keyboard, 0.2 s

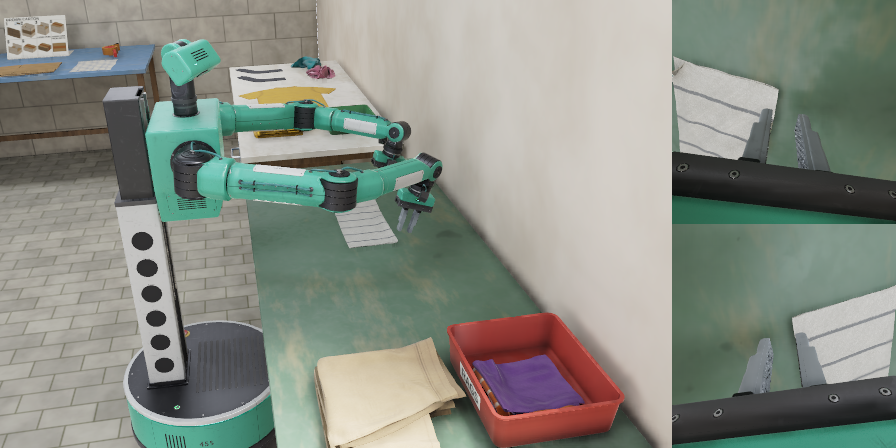R 191 924 1810, -31 95 -7, -93 -32 -16, 24. L 134 922 2144, -31 95 -5, 94 31 16, 24. Base. Camera 968, -1 45 89, 100 3 0

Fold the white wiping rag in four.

R> a1 r9 w2 i1 q3 l1 z5 L> a6 r9 s1 e2 l1 x4
